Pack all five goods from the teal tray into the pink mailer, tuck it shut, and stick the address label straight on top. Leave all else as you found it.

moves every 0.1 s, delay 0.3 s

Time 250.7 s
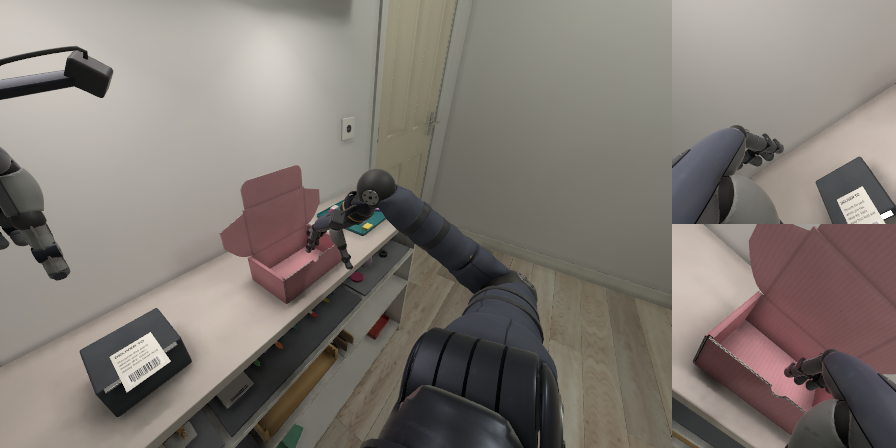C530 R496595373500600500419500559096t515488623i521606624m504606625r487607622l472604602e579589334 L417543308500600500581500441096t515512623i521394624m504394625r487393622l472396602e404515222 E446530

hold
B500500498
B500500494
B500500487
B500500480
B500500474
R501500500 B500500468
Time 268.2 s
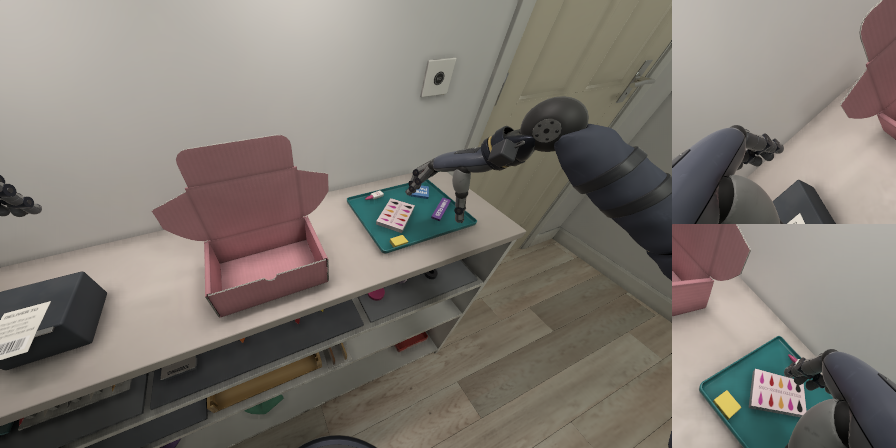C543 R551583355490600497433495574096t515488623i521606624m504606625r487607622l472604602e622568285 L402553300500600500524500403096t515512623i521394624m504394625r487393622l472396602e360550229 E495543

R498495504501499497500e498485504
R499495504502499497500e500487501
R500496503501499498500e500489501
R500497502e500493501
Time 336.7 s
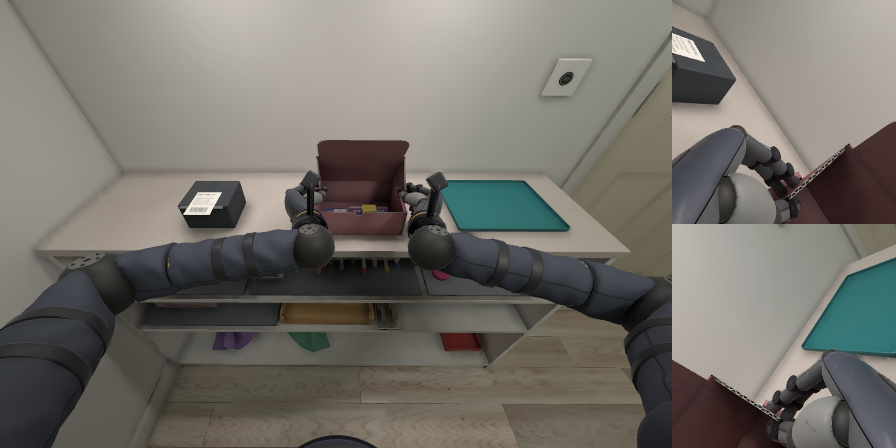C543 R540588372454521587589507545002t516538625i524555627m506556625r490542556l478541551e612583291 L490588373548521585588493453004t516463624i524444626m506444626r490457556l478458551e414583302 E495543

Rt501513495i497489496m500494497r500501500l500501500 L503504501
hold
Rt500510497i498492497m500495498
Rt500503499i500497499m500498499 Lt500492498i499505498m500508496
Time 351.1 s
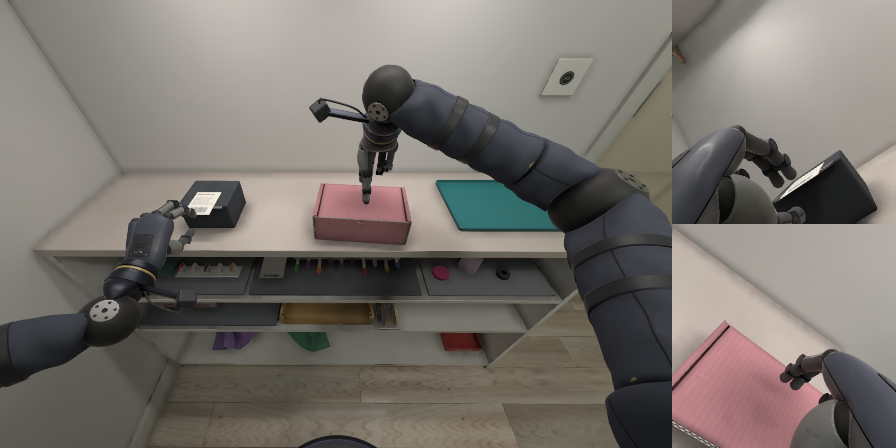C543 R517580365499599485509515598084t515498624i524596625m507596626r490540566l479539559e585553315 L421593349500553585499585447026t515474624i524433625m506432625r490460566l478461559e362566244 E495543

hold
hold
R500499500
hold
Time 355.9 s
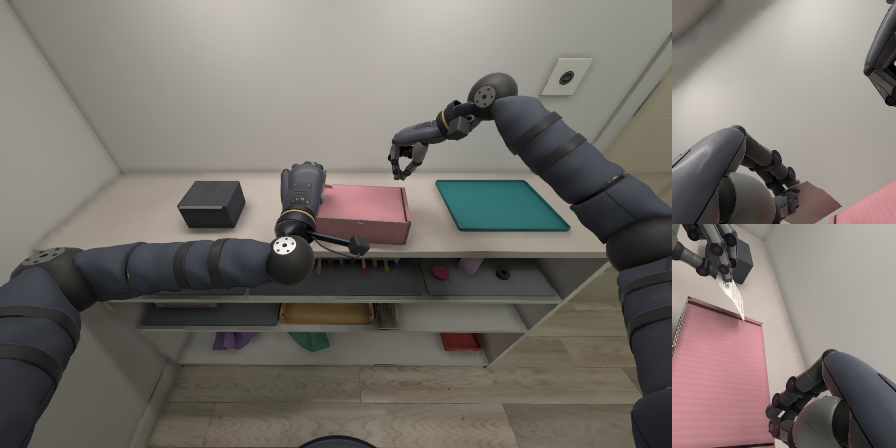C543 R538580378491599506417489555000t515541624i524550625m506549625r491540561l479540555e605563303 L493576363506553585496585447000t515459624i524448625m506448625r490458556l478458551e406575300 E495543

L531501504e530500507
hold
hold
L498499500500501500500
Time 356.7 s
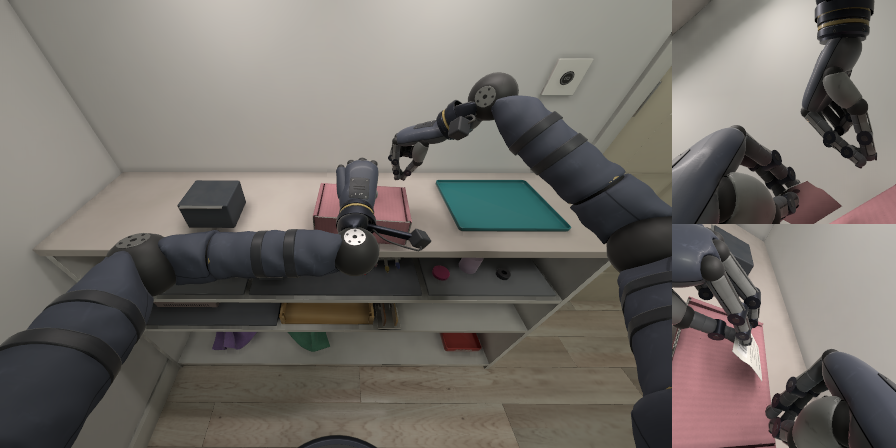C543 R538580378491599506417489555000t515540624i524550625m506549625r490541560l479540555e605563303 L516577367508553584495585447000t515459624i524448625m506448625r490458556l478458551e430576308 E495543

R465508500 L502517498500501502500
R473508501 L499515494
R478508501 L500513492
R479508501 L500511494
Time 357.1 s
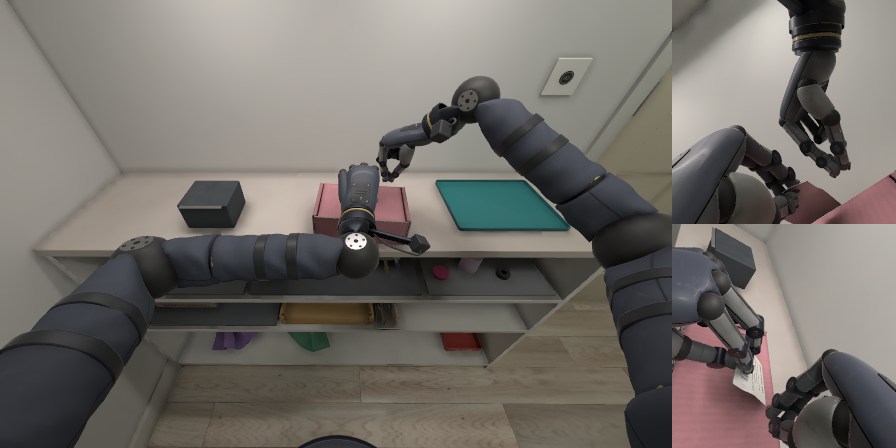C543 R530582378491599506417489555000t515540624i524550625m506549625r490541560l479540555e602564305 L517581367508553584492585447000t515459624i524448625m506448625r490458556l478458551e430577308 E495543

R481511502 L500508497
R485514502 L499505499
R492514501 L500503499
R498511500 L500501499
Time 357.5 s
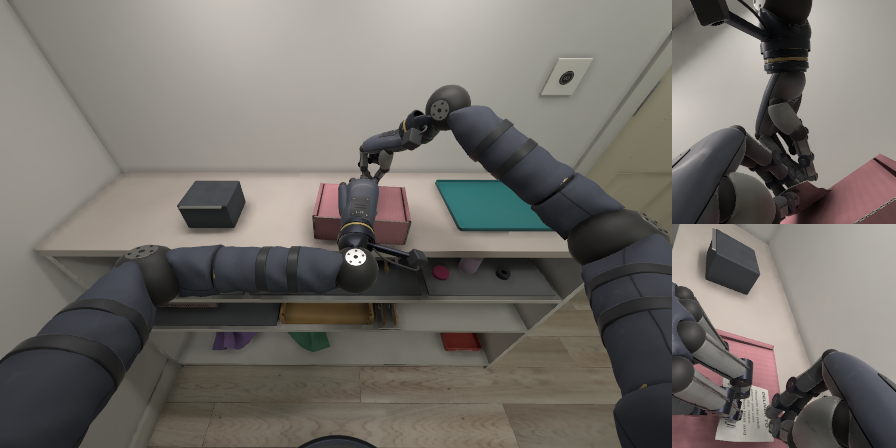C543 R520585379491599506417489555000t515540624i524550625m506549625r490541560l479540555e596565309 L517586364507553584492585447000t515459624i524448625m506448625r490458556l478458551e430581307 E495543

R500509499e503501498 Le500496501
R500509499 Lt501490496i498506497m500505497r500499500
R500508500t501508497i498496498m500496498 Lt500497499i499502499m500502499r500499500
Rt502514495i497493497m500493497r500501499l500500499 L500500499t500501500i500499500m500499500r500501500
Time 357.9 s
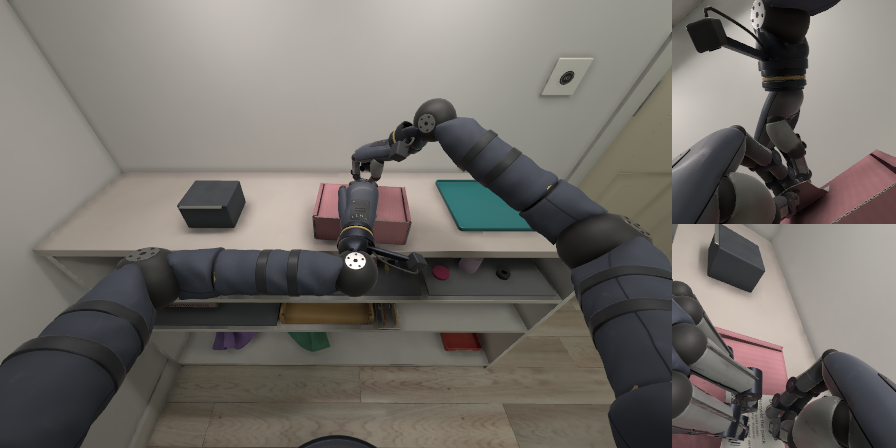C543 R517590379491599506417489555000t515541624i524550625m506549625r490541560l479540555e594568310 L516587364507553584492585447000t515459624i524448625m506448625r490458556l478458551e429582306 E495543

Rt502514494i498492497m500493496r500501498l500501498 Lt500502500i500498500m500497500r500501500
Rr500501497 L500500499t500503500i500496500m500496500
Rl500501498 L500500498t500504500i500495500m500495500
Ri498494497r500501498l500501498 Lt500506500i500492500m500493500r500500503l501502502
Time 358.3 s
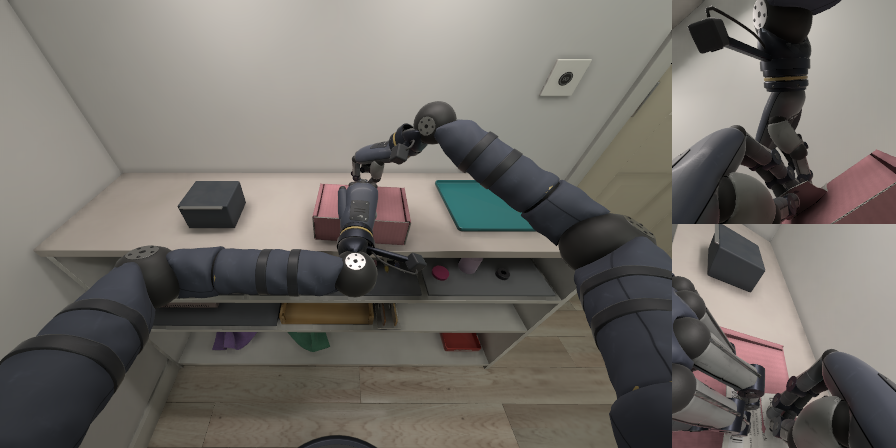C543 R517591379491599506417489555000t515542624i523550625m506549625r490541560l479540554e594568310 L516587364507553584492585447000t515461624i523448625m506448625r490458556l478458551e429581307 E495543

Rt502513494m498495497r500501498 L499499498t500506499r500501504l501503503
Rt502512494 Lt500506499r500501507l501502505
R499507500r500501499 L500499498
L500499498t500502500r500500504l500500503
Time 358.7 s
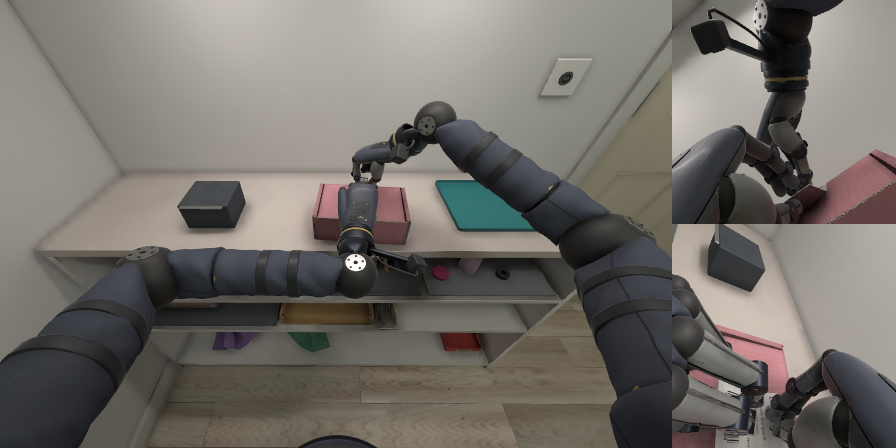C543 R517591379491599506417489555000t516543623i524549625m507548624r490542557l478542552e594568309 L516587364507553584492585447011t515467624i523441625m506441625r490458558l478459552e429581307 E495543

Lr500500502
Rt502512496m501496498 L500500498t500499500r500500502l500500502
L500500498t500498500
Ri497494498m501495498 L501500498t500497500r500500502l501500502
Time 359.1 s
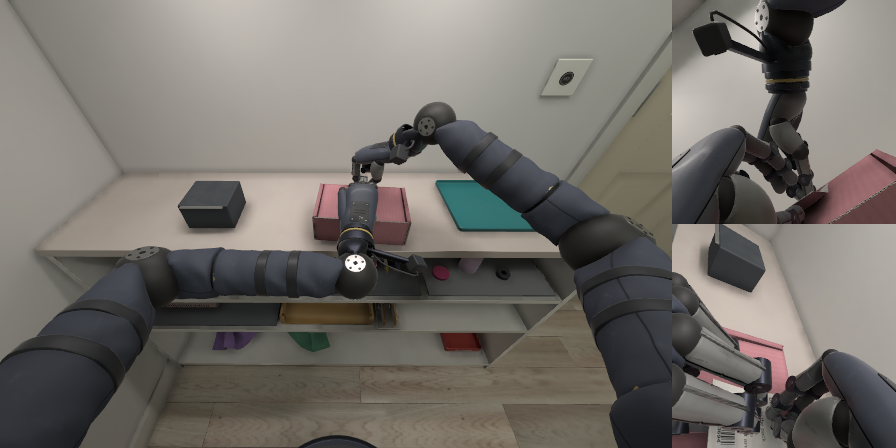C543 R517591379491599506417489555000t515543622i524548625m504547623r490543556l478542551e595568309 L516587363507553584492585447019t515473624i523438625m506439625r490459564l479461557e429581307 E495543

hold
Ri497493497 Lt501497500
L500500499
hold
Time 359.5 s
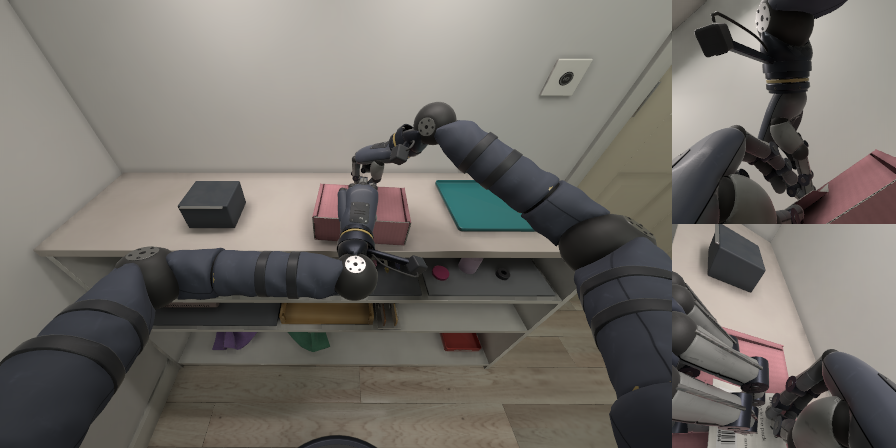C543 R517591379491599506417489555000t515544622i524549625m506548624r490543556l478542551e595568309 L516587363507553584492585447017t514471624i523438625m506439625r490459566l479461559e429582307 E495543

hold
L500500499t501499500
hold
L500500499
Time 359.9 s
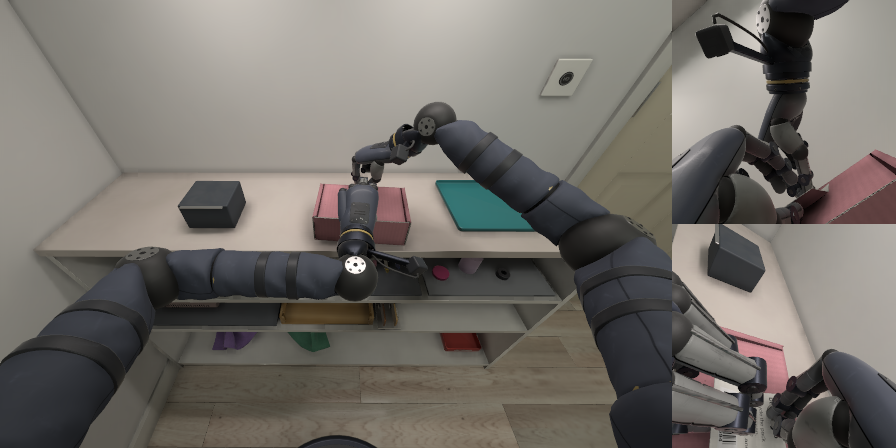C543 R517591379491599506417489555000t515544623i523550625m506547624r490543556l478542551e595568309 L516587362507553584492585447015t515469624i523438625m506439625r490459566l479461559e429582307 E495543

L499499494
L499498488
L498497485
L498498488t500499500
L499500493
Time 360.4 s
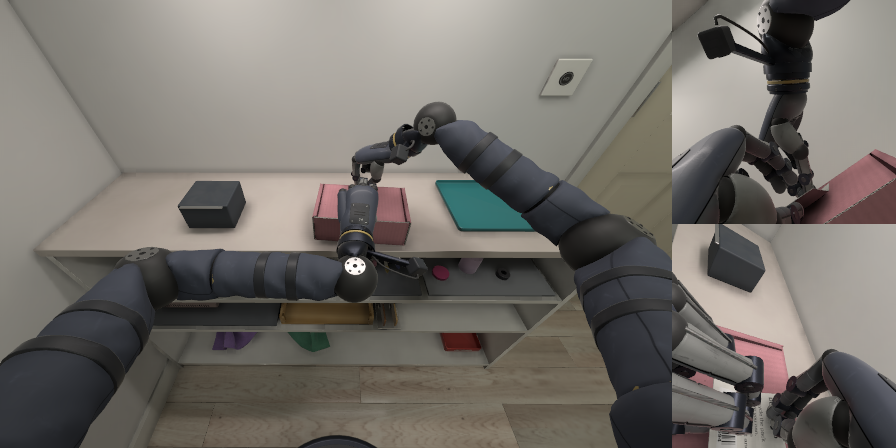C543 R517591379491599506417489555000t516544623i523550625m506547624r490543556l478542551e595568309 L516587361507553584492585447015t515469625i523438625m506439625r490459566l479461559e429582307 E495543

hold
hold
hold
hold
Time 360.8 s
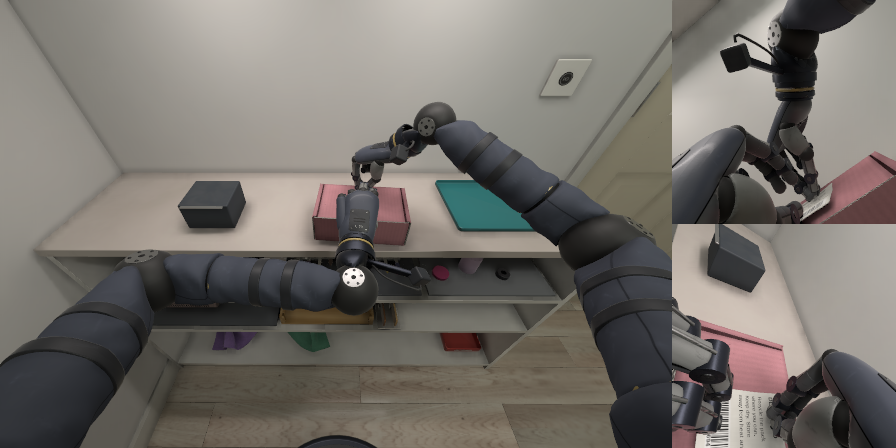C543 R517591379491599506417489555000t516544623i523550625m506547624r490543556l478542551e595568310 L516586356507553584492585447014t515468624i523438625m506439625r490459566l479461559e429583306 E495543

hold
L500501502
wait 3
L485499505493499500500e486492500
R500507499 L470497509486499500500e472487498
R500507494 L463495511482499500500e466485496
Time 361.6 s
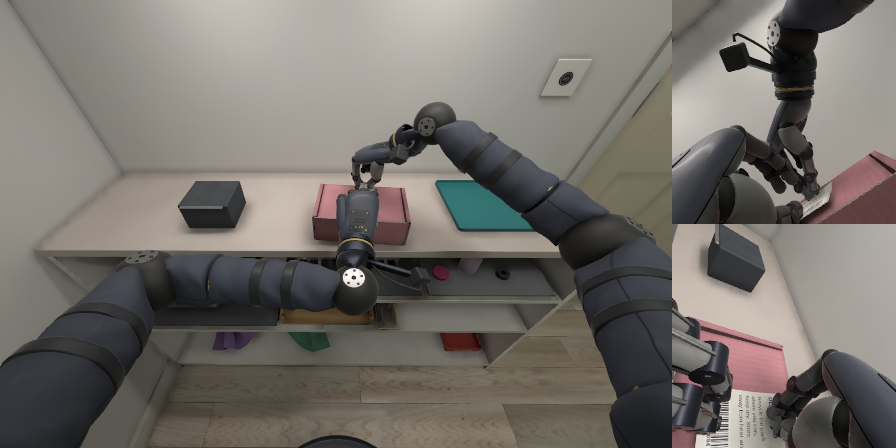C543 R517591379491599506417489555000t516544623i523550625m506547624r490543556l478542551e595568310 L516586356507553584492585447014t516468624i523438625m506439625r490459566l479461559e429583306 E495543

R499507489 L464497512483500500500
R500507485 L467502517489500500500
R500507484 L471508521495500500500
R500507484 L481513515498500500500
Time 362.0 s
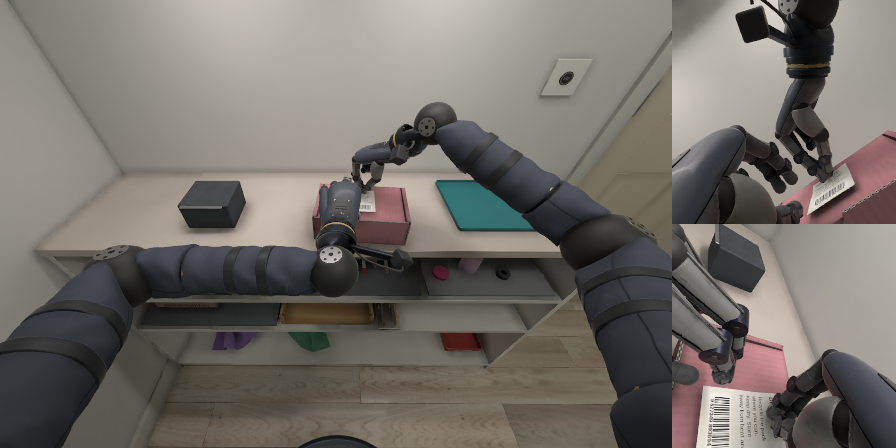C543 R517591378491599507417488555000t515544622i523550625m506547624r490543556l478542551e595568309 L506585358506567574493575434014t516468624i523438625m506439625r490459566l479461559e420579305 E495543

R499508484 L493513506
R500508484 L500509501
R500508484
R500507484
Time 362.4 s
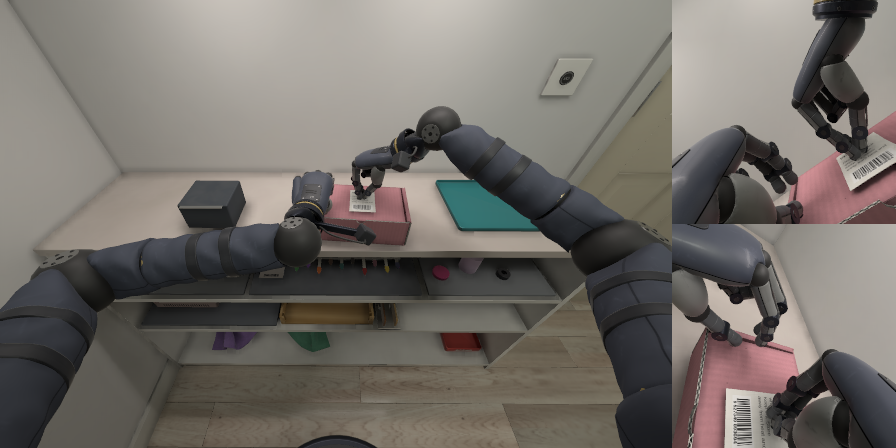C543 R517591373490599507418488555000t515544622i523550625m506548624r490543556l478542551e599569307 L494588365506574567493567426014t516468624i523438625m506439625r490459566l479461559e409578301 E495543

R501507486 Lt500504501
R505507490 Lt500505501
R509507495
R512507498 Lt500506501
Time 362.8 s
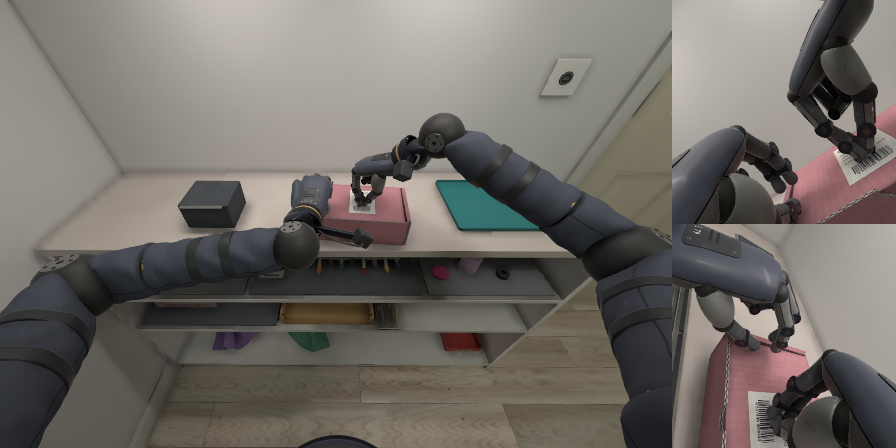C543 R516591366490599507417488555000t515544622i523550625m506547624r490543556l478542551e602569305 L494590365507574567493567426011t515465624i523438625m506439625r490459566l479461559e409579301 E495543

R514507501 Lt499507501
R512506506
R507506511 Lt499508502
R504506515
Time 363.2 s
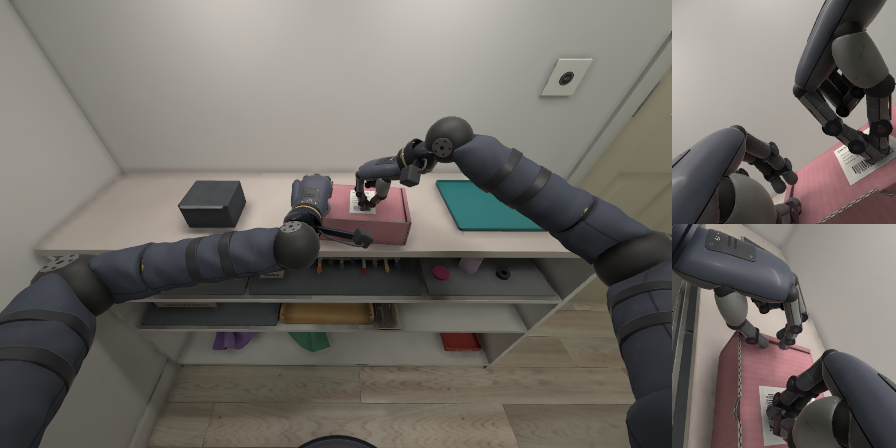C543 R519591363490599507417488555000t516544622i523551625m506547624r490543556l478542551e605570303 L494590365507574567493567426011t516465624i523438625m506439625r490459566l479461559e409579301 E495543

R503506516 Lt499508502
R502506517 Lt499509502
R502506516
R502506516
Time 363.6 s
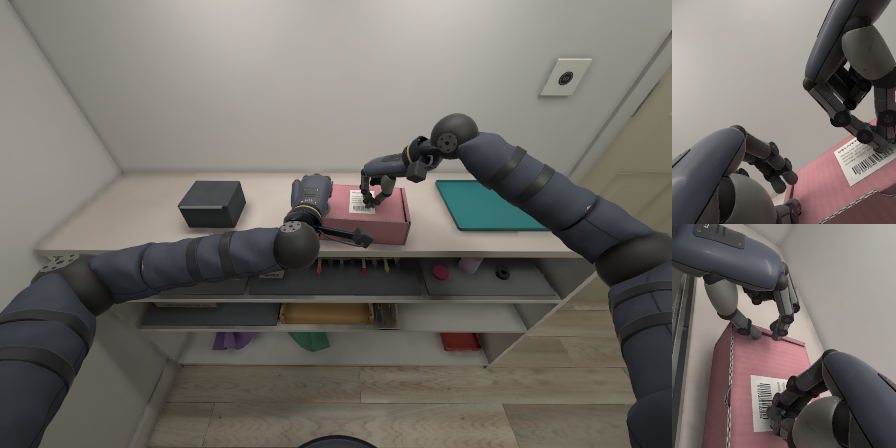C543 R521591367490599506417488555000t516544623i523550625m506547624r490543556l478542551e604570303 L494590366507574567493567427012t515465624i523438625m506439625r490459566l479461559e409579301 E495543

R502506516 Lt499510502
R502506516e493498505
R502506516e493497505
R496506511 Lt499510502
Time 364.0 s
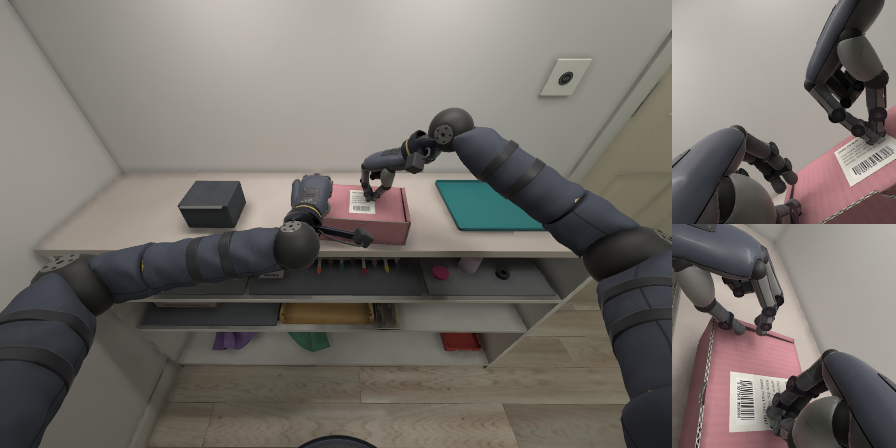C543 R522591373490599506417489555000t516544623i523550625m506547624r490543556l478542551e601569305 L494590366507574567493568427012t515466624i523438625m506439625r490459566l479461559e409579301 E495543

R489506506 Lt499511502
R484506504
R482506503
R483506502
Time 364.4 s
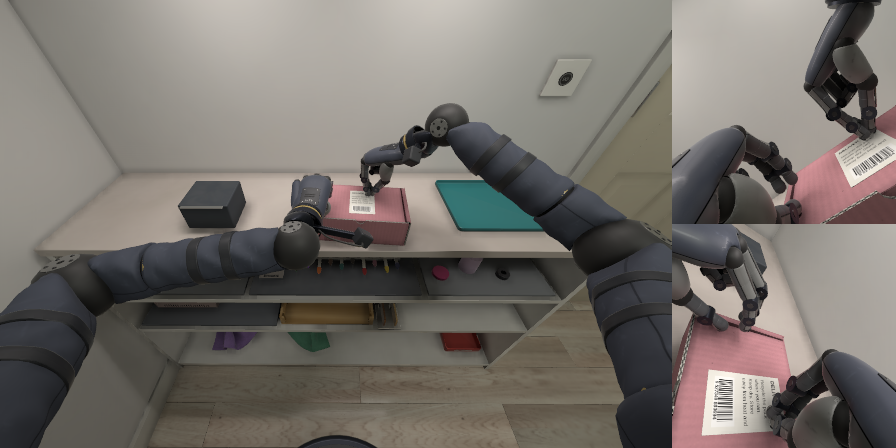C543 R521591378491599506417489555000t516544623i523550625m506547624r490543556l478542551e598568308 L494590366507574567493568427013t515466624i523438625m506439625r490459566l479461559e409579301 E495543

R484506501 Lt500512502
R489507496
R494507490
R498507486
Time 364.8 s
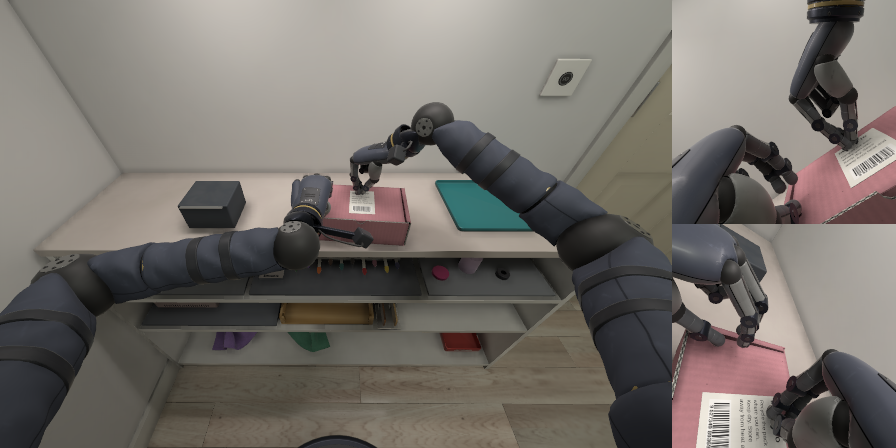C543 R515591379491599506417489555000t516544623i523550625m506547624r490543556l478542551e593568310 L494590366507574567493568427013t515467624i523438625m506439625r490459566l479461559e409579301 E495543

R499507485
R499507486
R499507486 Lt499512502
R500507485
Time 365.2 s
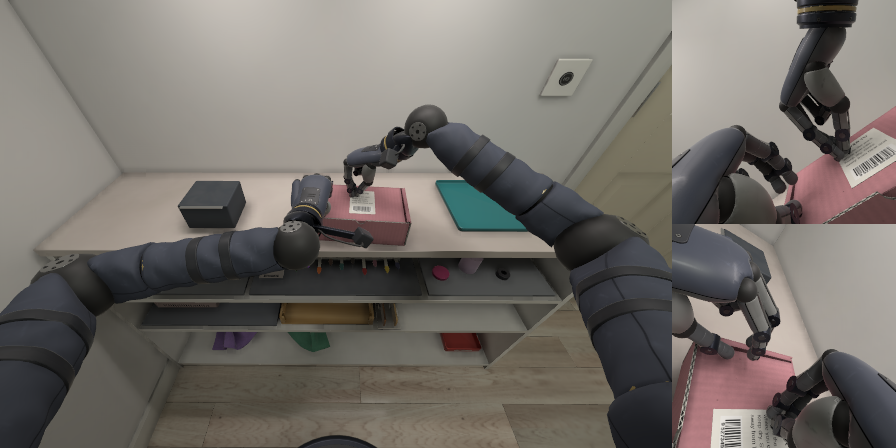C543 R512591375491599507417488555000t516544623i523550625m506547624r490543556l478542551e594569310 L494590365507574567493568427013t515467624i523438625m506439625r490459566l479461559e409579301 E495543

R500507485 Lt499513502
R500507486
R499507487e507499496
R500507491
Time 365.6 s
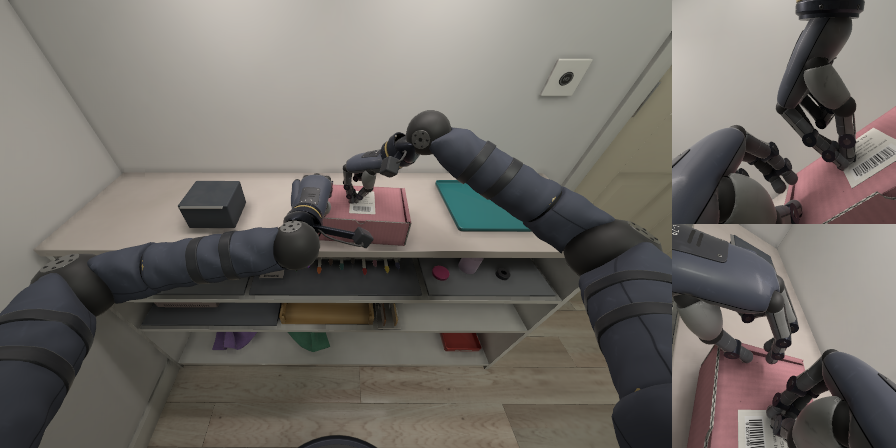C543 R512591370490599507417488555000t516544622i523550625m506547624r490543556l478542551e597569308 L494590365507574567493568427013t515467624i523438625m506439625r490459566l479461559e409579301 E495543

R499507496
hold
hold
R506488497t501511496 L495490496t500519502i500495500m500495500e495492500
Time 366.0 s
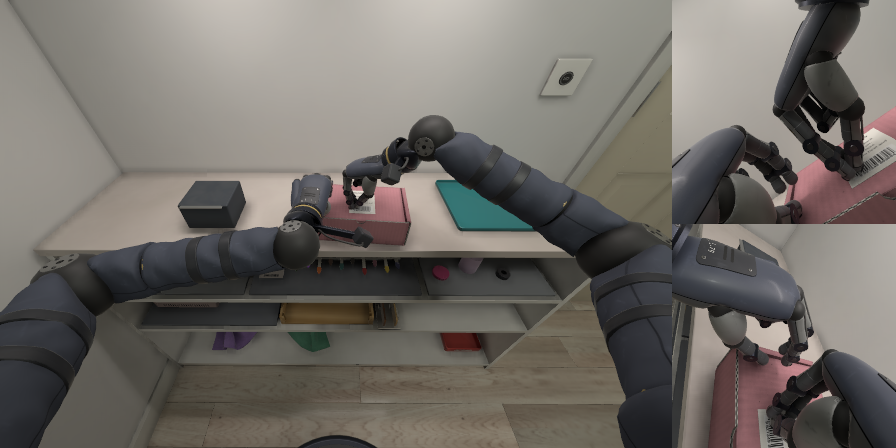C543 R511591365490599507417488555000t516544622i523550625m506547624r490543556l478542551e599569306 L494589366507574567493568427013t515467624i523438625m506439625r490459566l479461559e409579301 E495543

R513470493t501504498i499498499m500502499r500499502l501499501 L489476491t500529501i500487500m500487500e488484499
R526465489t500491501i501510501m501514501r500499504l501499503 L481470486m500487500e484481496
R537475483t499481502i501517500m501521502r500497507l501497506 L477473483t500501498
R544483482t499480502i501515501r500498508l501498507 L474477482t500490499
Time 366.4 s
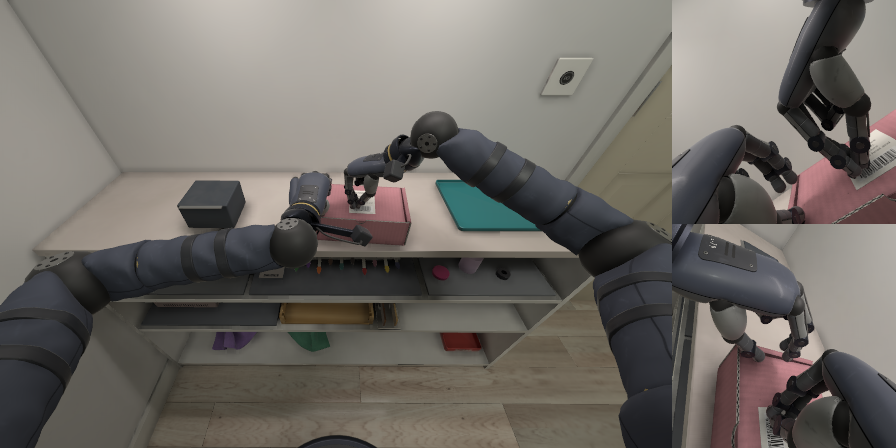C543 R513588363491599506417489555000t516544623i523550625m506547624r490543556l478542551e600568306 L492587364507574567493567426027t515479626i523436625m506437625r490459566l479461559e408577300 E495543

R544485483t499487501i500511500m500511501l500499505 L472480483t500488499
R544486482r500500502l500500502 L470482482
R543485481r500500501l500500501 L470482482e472487480
R543485481r500500501 L470482481e473485478
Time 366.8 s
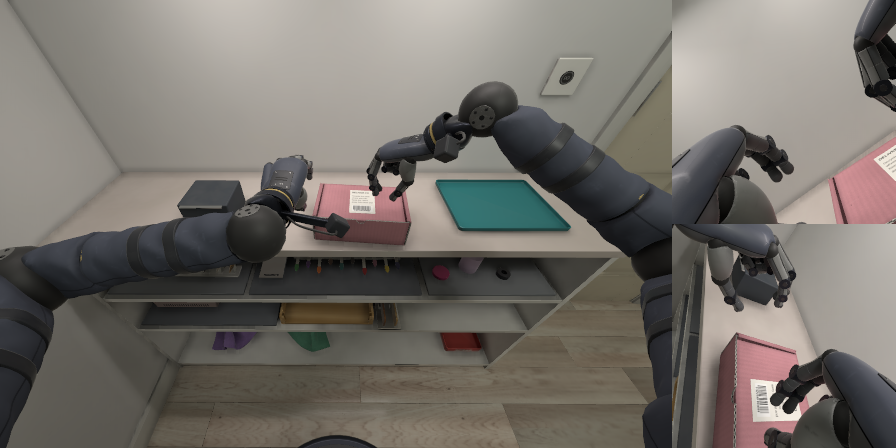C543 R529578357491599506417489555024t515527624i524566626m507567626r490540564l479539558e610563299 L482575357507574567493567426044t515485625i523426625m506425625r490459566l479461559e399571297 E495543

R541486484 L472483483
R526492490 L483490490
L494497497
R500501501
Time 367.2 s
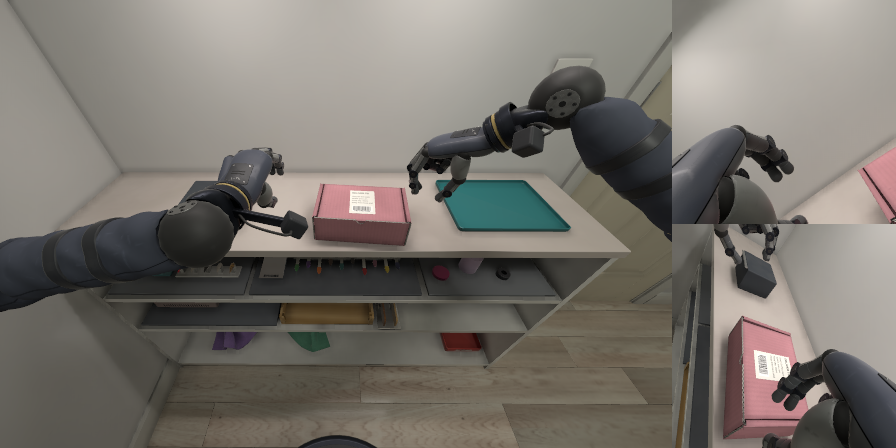C543 R547571349491599507417489555030t515524624i524569626m506569626r490540566l479539559e622561286 L469568349506574567493567426041t515481624i523425625m506425625r490459566l479461559e386566289 E495543

hold
hold
hold
L500500499
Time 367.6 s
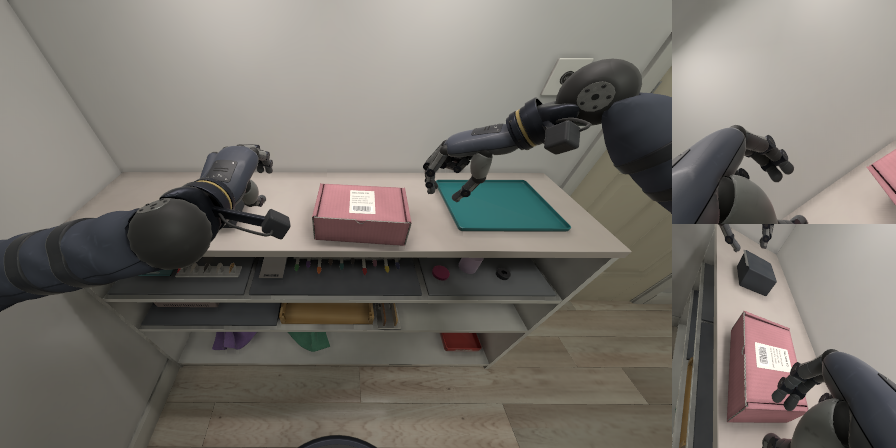C543 R552570347491599506417489555030t515524624i524569626m506569626r490540566l479539559e625560281 L466566348507574567493567426041t515481624i523425625m506425625r490459566l479461559e382564285 E495543

L500499499
hold
hold
hold
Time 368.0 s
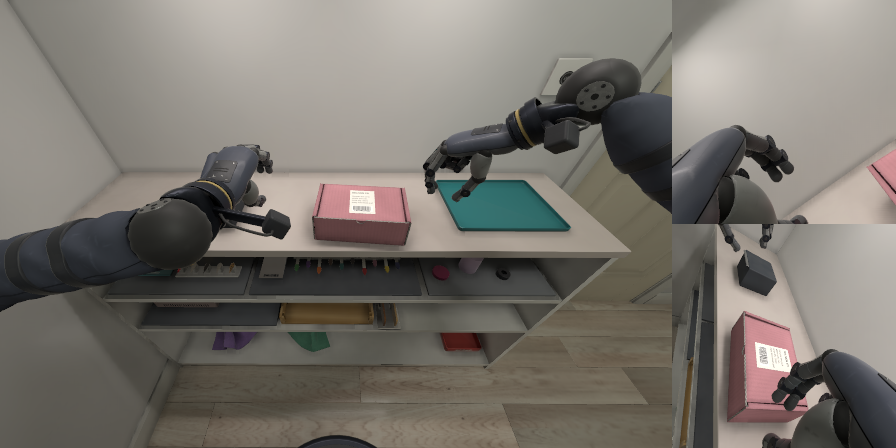C543 R552570347491599506417489555030t515524624i524569626m506569626r490540566l479539559e625560281 L466566347506574567493567426041t515481624i523425625m506425625r490459566l479461559e382564285 E495543

hold
hold
hold
hold
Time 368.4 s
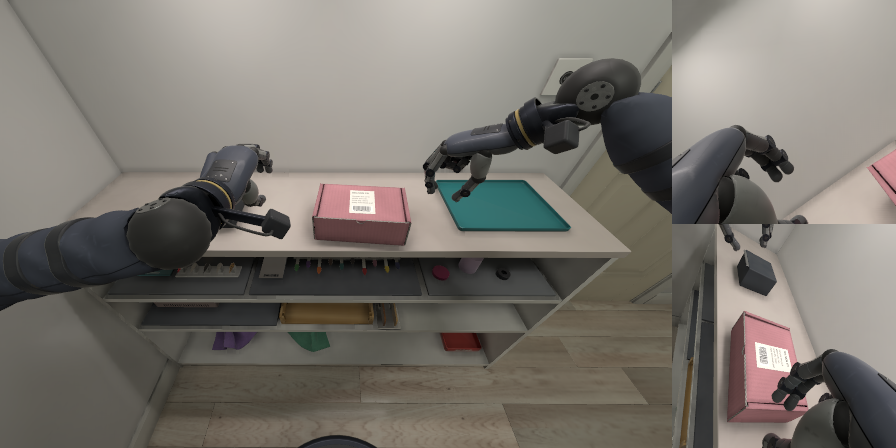C543 R551570347491599506417489555030t515524624i524569626m506569626r490540566l479539559e625560281 L466566347506574567493567426041t515481624i523425625m506425625r490459566l479461559e382564285 E495543

hold
hold
hold
hold
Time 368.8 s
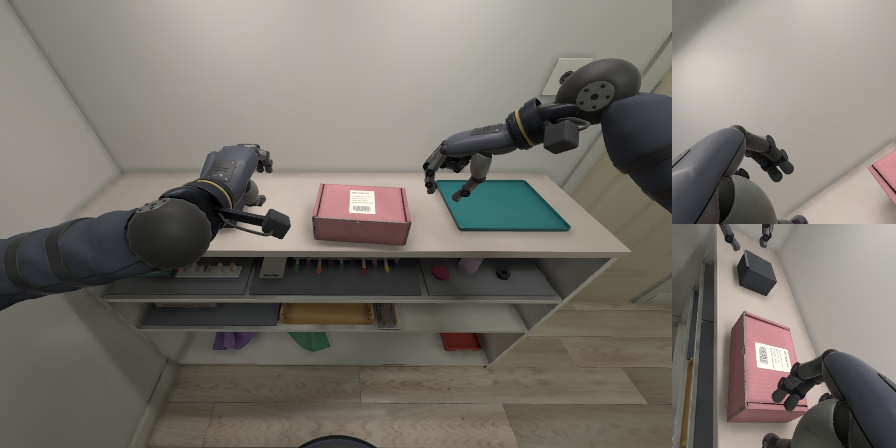C543 R551570347491599506417489555030t515524624i524569626m506569626r490540566l479539559e625560281 L466566347506574567493567426041t515481624i523425625m506425625r490459566l479461559e382564285 E495543

done
